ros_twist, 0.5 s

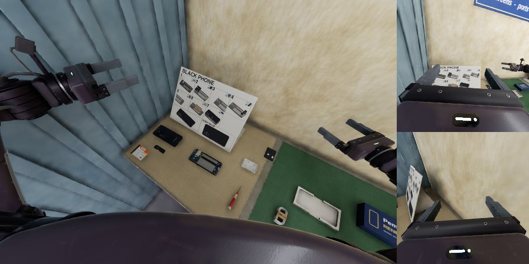R 480 -461 1114, 92 33 -19, 35 -93 6, 110. L 459 234 1304, 69 -72 -7, -71 -70 7, 110. Base. Head 5 54. Camera 125 6 1514, 58 5 -81, 9 -100 0

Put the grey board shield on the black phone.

right_twist: {linear: {x: 0.011, y: 0.079, z: -0.113}, angular: {x: 0.81, y: 1.14, z: -0.71}}
right_gripper: {position: 0.090}
left_twist: {linear: {x: 0.000, y: 0.000, z: 0.000}, angular: {x: 0.00, y: 0.00, z: 0.00}}
left_gripper: {position: 0.110}
cmd_vel: {linear: {x: 0.000, y: 0.000}, angular: {z: 0.000}}
head: {pan: 0.00, tilt: 0.00}
